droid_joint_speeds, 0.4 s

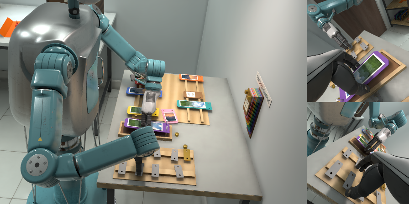R joints 12 57 3 114 97 -92 -63, 362 -320 42, 0 3 -100, 2 100 3, 64, tips 15 7 125, 21 86 126, 4 86 125. L joints 53 5 -60 105 55 -82 -13, 366 -105 38, -1 0 -100, -1 100 0, 55, tips 15 -11 125, 21 -81 125, 4 -81 126. Torso joints 271. Base. Camera 390 -1080 808, 0 83 -56, 100 5 7

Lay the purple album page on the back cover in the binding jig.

[-0.01, 0.00, 0.01, 0.01, 0.00, 0.00, 0.00, 0.33, 0.000, 0.000, 0.000, 0.000, 0.000, 0.000, 0.000, 0.000, 0.000, -0.05, 0.02, -0.03, -0.04, -0.03, 0.07, -0.05, 0.58, 0.000, 0.005, 0.001, 0.000, -0.003, 0.000, 0.000, 0.000, 0.000, 0.000, 0.000, 0.000, 0.000]
